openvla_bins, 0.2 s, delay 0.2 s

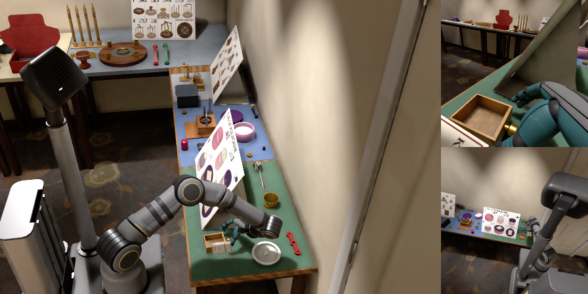R 21 324 1598, -60 70 38, -21 -60 77, 72, tips 13 -3 104, 20 81 106, 5 82 105. Base. Camera 1275, 0 -79 -62

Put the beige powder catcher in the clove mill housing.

127 129 128 128 128 128 227 128 128 128 128 128 128 128 128 128 128 128 128
